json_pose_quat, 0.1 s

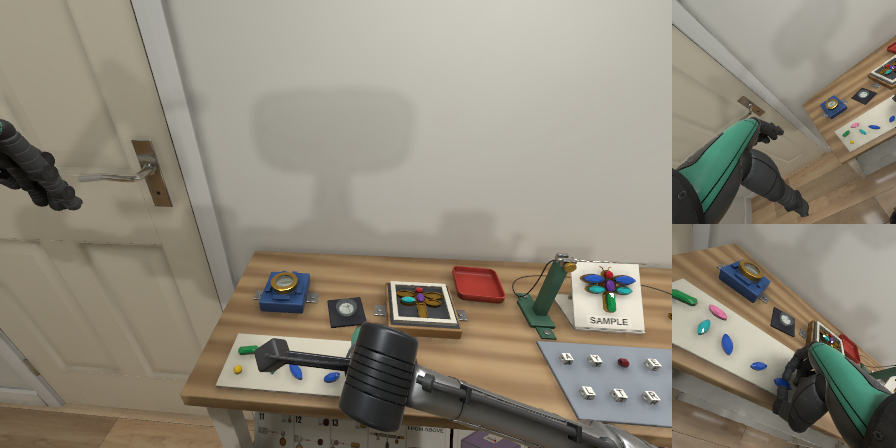R 436 -10 6, 0 0 -100, 99 -10 0, 2, tips 18 34 106, 19 58 108, 6 44 71, -9 40 63, -21 40 57. L 380 300 297, 0 0 -100, -100 0 0, 96, tips 15 12 123, 21 -106 124, 4 -106 125, -13 -107 122, -28 -104 102. Base. Camera 182 7 433, 85 7 -52, 7 -100 -1
{"right": {"position": [0.436, -0.010, 0.006], "rotation": [0.000, -0.742, -0.670, 0.002], "gripper": 0.002, "thumb": [0.018, 0.034, 0.106], "index": [0.019, 0.058, 0.108], "middle": [0.006, 0.044, 0.071], "ring": [-0.009, 0.040, 0.063], "little": [-0.021, 0.040, 0.057]}, "left": {"position": [0.380, 0.300, 0.297], "rotation": [0.001, 0.707, -0.707, 0.000], "gripper": 0.096, "thumb": [0.015, 0.012, 0.123], "index": [0.021, -0.106, 0.124], "middle": [0.004, -0.106, 0.125], "ring": [-0.013, -0.107, 0.122], "little": [-0.028, -0.104, 0.102]}, "base": [0.000, 0.000, 0.000]}

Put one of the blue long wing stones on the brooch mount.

{"right": {"position": [0.447, -0.015, 0.019], "gripper": 0.000, "thumb": [0.018, 0.036, 0.105], "index": [0.019, 0.055, 0.107], "middle": [0.006, 0.044, 0.068], "ring": [-0.009, 0.040, 0.060], "little": [-0.021, 0.040, 0.055]}}
